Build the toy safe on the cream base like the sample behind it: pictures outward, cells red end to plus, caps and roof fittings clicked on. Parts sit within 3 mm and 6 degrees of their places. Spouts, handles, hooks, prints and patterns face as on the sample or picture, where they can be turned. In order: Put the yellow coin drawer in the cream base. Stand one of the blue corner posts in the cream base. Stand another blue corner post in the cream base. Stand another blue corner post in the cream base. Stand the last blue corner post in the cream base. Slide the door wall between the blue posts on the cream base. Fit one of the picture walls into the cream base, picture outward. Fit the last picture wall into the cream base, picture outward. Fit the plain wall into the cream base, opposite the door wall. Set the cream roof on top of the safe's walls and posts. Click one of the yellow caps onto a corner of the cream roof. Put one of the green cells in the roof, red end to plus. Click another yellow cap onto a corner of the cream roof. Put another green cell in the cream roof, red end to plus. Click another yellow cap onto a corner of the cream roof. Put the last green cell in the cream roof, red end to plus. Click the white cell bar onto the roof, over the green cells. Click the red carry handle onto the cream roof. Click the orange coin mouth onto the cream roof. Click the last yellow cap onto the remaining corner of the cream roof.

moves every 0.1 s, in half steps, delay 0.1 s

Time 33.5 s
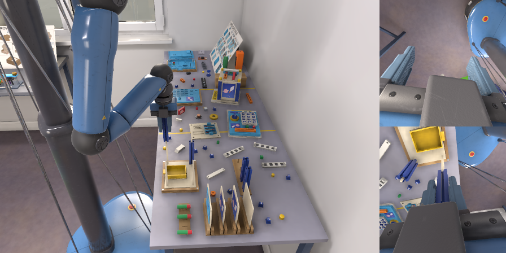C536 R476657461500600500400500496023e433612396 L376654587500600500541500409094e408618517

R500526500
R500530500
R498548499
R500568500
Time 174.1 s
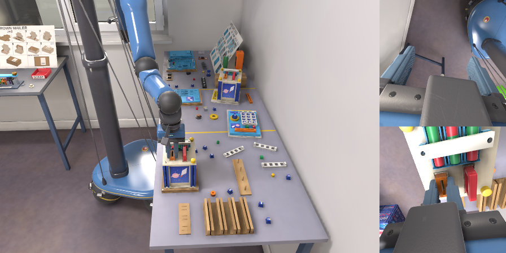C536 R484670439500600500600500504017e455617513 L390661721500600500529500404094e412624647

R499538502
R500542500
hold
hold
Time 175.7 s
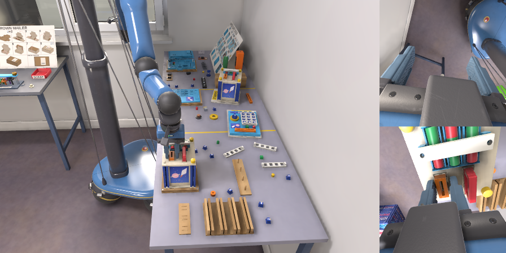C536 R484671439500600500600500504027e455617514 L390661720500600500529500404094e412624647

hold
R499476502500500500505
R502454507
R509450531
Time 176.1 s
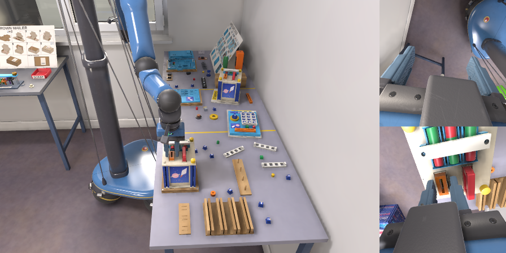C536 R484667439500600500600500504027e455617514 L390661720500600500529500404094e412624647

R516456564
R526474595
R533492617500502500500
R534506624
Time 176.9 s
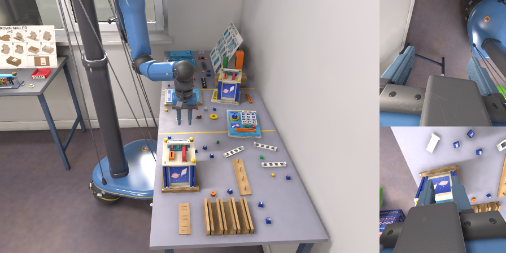C536 R496663483500600500600500502032e448624541 L390661721500600500529500404094e412624647

R535528622501502498500
R533530622
R531534621
R527538621
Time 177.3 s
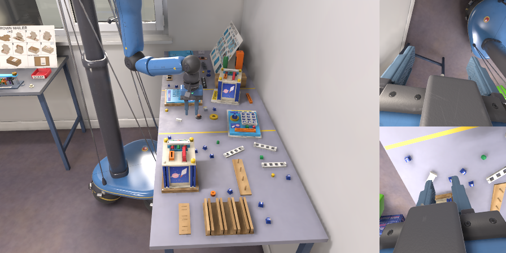C536 R504670513500600499600500501032e435624551 L390661721500600500529500404094e412624647

R518540622
R501542622
R479544618
R449542607
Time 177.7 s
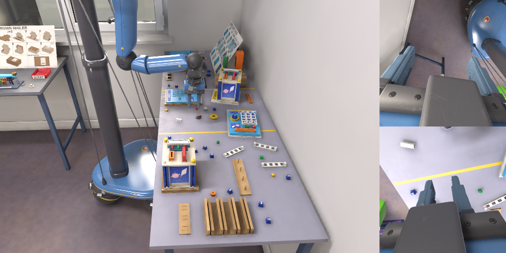C536 R505677536500600499600500501032e428623550 L390661720500600500529500404094e412624647

R423538595
R408536585
R403536576502498501500
R409534566
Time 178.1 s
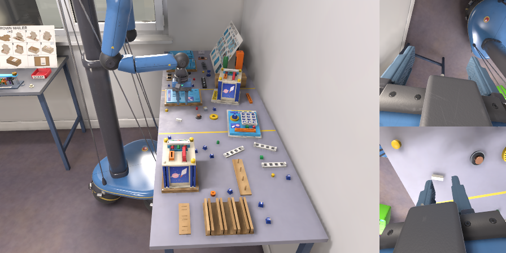C536 R486686558500600499600500502032e409617538 L390661721500600500529500404094e412624647

R415532560
R430526548
R445522537
R465514523
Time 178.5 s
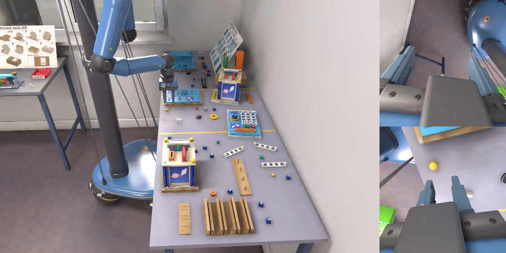C536 R470692569500600499600500502032e410614520 L390661720500600500529500404094e412624647

R486506510
hold
hold
R500504500
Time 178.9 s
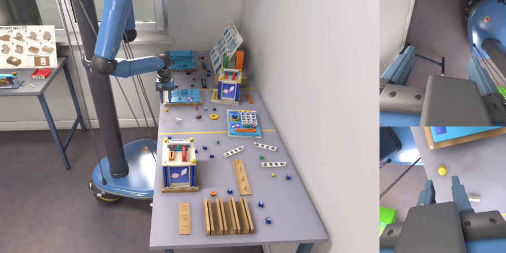C536 R468693570500600500600500502032e411613519 L390661721500600500529500404094e412624647

R500520500
R500538500
R500550500
R500554500
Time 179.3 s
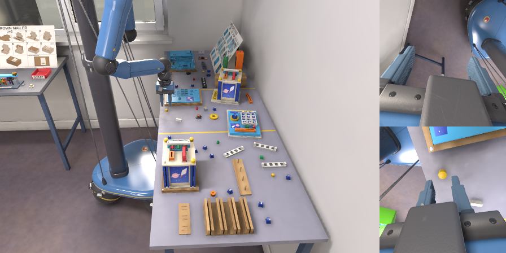C536 R468699570500600500600500502032e412614519 L390661720500600500529500404094e412624647

R500542500
R500524500500500500468
R500510500
R498504499
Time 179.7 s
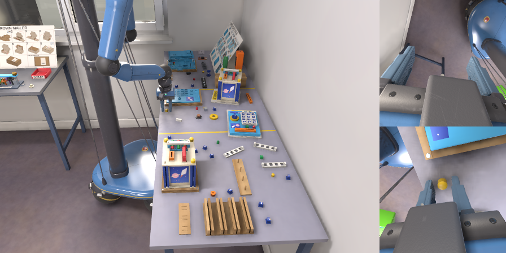C536 R468707570500600500600500502032e414615521 L390661721500600500529500404094e412624647

hold
R500500500
hold
hold
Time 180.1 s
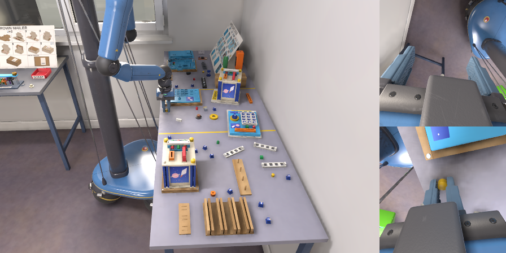C536 R468707570500600500600500502016e414616522 L390661720500600500529500404094e412624647

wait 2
R503478499
R508452495500502500500
R530432484500508500500
R556424470500514500500
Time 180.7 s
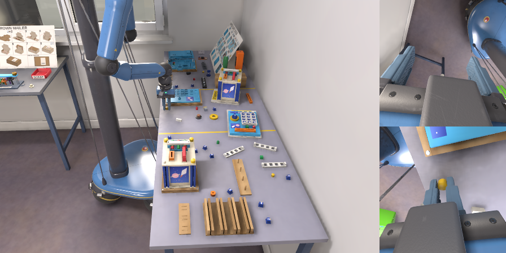C536 R469702569500600500600500502016e412615521 L390661720500600500529500404094e412624647

R576432456500520500500
R589444446498524499500
R593452435498528499500
R592460426498530499500
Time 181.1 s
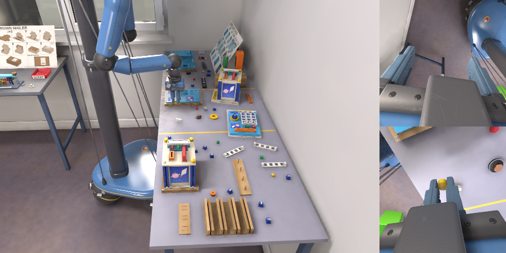C536 R487686559500600501599500485016e411618541 L389661721500600500529500404094e412624647

R584464414498532499500
R571464403497536501500
R551464393498538499500
R531466385498540499500
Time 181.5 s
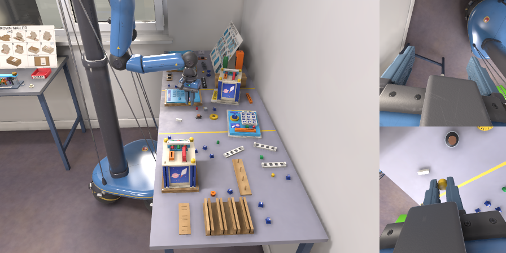C536 R502678542500600500593500463016e423622549 L390661721500600500529500404094e412624647

R509468381497540501500
R492470379497540501500
R477474380498538499500
R468476381500536500500
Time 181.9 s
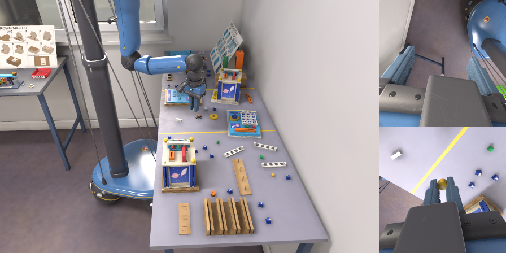C536 R505670514500600500576500434016e436624551 L390661721500600500529500404094e412624647

R459478382499536502500
R455478382497534501500
R454480384497534501500
R454482384499534502500
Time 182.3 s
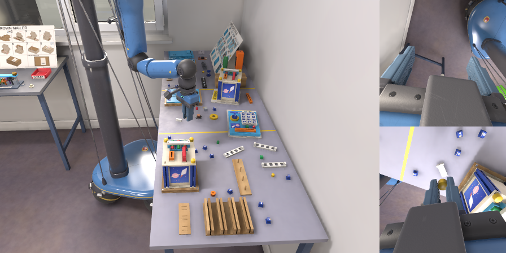C536 R497666491501600501558500419016e442624547 L390661720500600500529500404094e412624647

R455484382499534502500
R458486379497534501500
R463492379497534501500
R464496380499534502500
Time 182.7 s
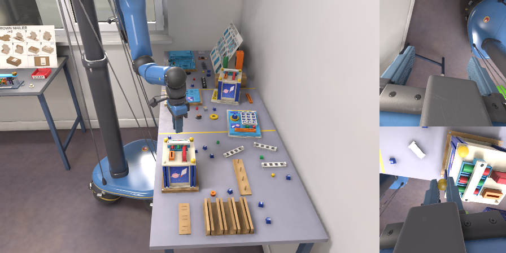C536 R486662462501600500533500405016e451622529 L390661721500600500529500404094e412624647

R466500382499532502500
R467504389497530501500
R474506411498524499500
R482506440498518499500
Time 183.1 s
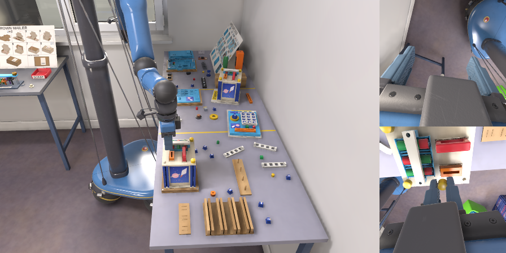C536 R479662440500600500512500401016e454617515 L390661720500600500529500404094e412624647

R492504469
hold
R500498500
hold
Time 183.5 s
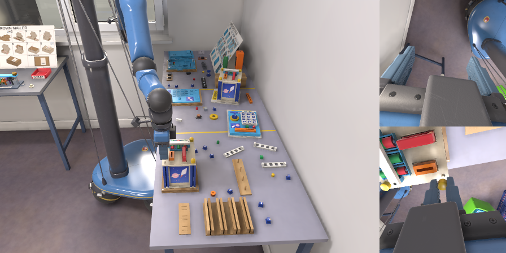C536 R477663432500600500504500400016e454614508 L390661720500600500529500404094e412624647

R500502500
R500514500502502501500
R500528500
R500530500
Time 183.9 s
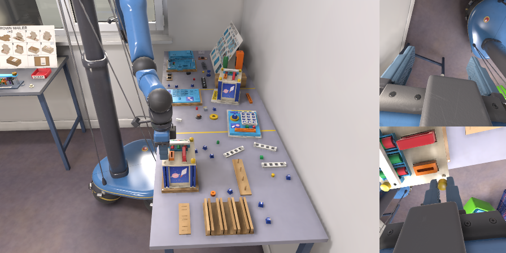C536 R477665432500600500504500400016e454614508 L390661721500600500529500404094e412624647

R500524500
R500520500
R499522502
R499526502
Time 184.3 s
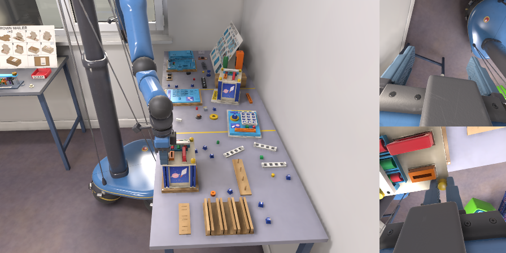C536 R477670432500600500503500400016e454615508 L390661720500600500529500404094e412624647

R499534502
R499534502
hold
R500534504
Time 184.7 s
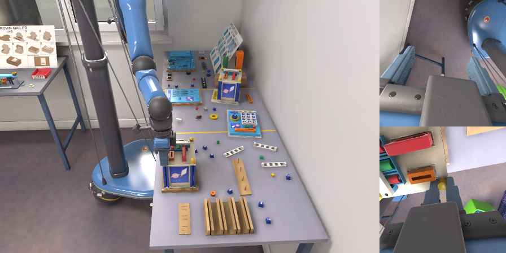C536 R477671432501600499503499400016e454614508 L389661722500600500529500404094e412624647

hold
R500530504
R500518504
R500506504504500501510
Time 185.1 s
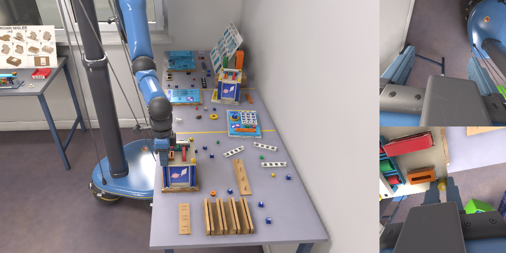C536 R477671432500600499503499400016e454614508 L389661721500600500529500404094e412624647

R499502502504500501508
R499500502
hold
hold
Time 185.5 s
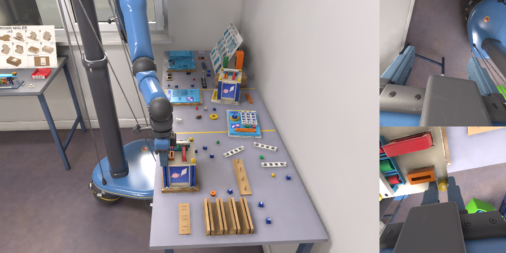C536 R477671432500600501503501400024e454615508 L390661720500600500529500404094e412624647

hold
hold
hold
hold
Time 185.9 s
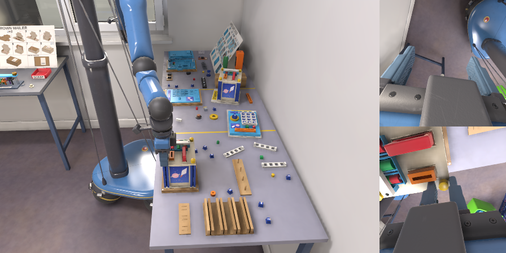C536 R477671432500600501503501400024e454615508 L390661721500600500529500404094e412624647

hold
R497474501498500499536
R493448497
R471430487
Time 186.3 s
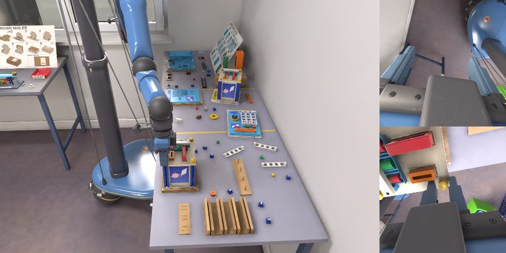C536 R476667432500600500503500400024e454615508 L390661720500600500529500404094e412624647

R449422476
R449434476
R460458483
R478480490
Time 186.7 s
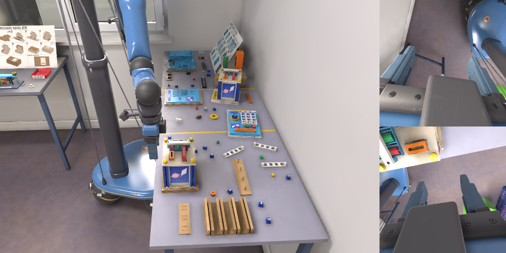C536 R468654428500600500503499400060e452613504 L390661721500600500529500404094e412624647

R493494497
hold
hold
hold
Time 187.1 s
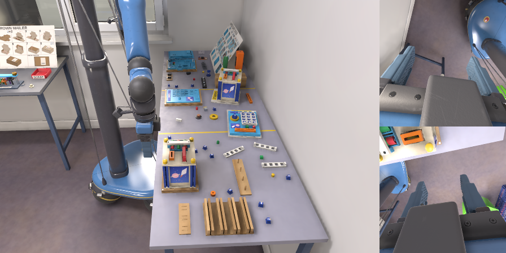C536 R465651427500600500503500400060e451612503 L390661720500600500529500404094e412624647

hold
R500500500
hold
hold
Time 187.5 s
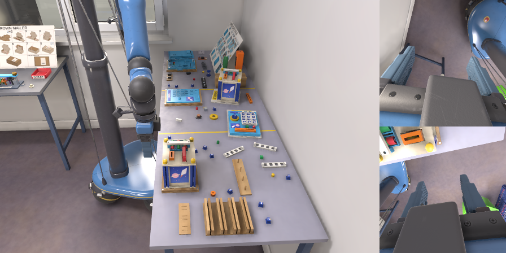C536 R465651427500600500503500400060e451612503 L390661720500600500529500404094e412624647

hold
hold
hold
hold
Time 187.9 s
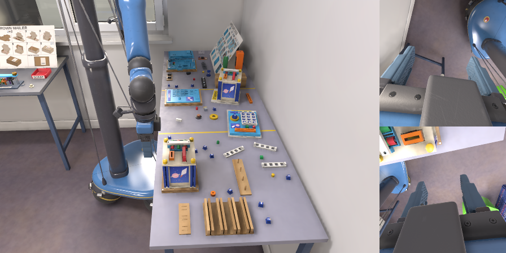C536 R465651427500600500503500400060e451612503 L390661720500600500529500404094e412624647

hold
hold
hold
hold
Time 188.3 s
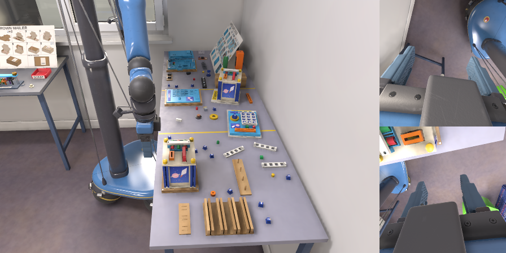C536 R465651427500600500503500400060e451612503 L390661720500600500529500404094e412624647

done
